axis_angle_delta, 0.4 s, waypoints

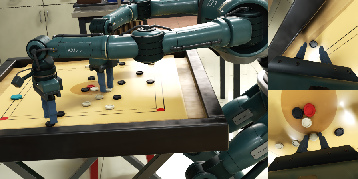R 488 41 17, 0 0 -100, -50 -86 0, 35. L 634 306 26, 0 -1 -100, 50 -87 1, 42. Base. Camera 330 1510 527, 4 -94 -34, -100 -2 -7

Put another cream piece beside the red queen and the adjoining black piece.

right position: 0.0 0.0 -0.2; gripper: 2.9
left position: 0.0 0.0 0.0
base: 0.0 0.0 0.0
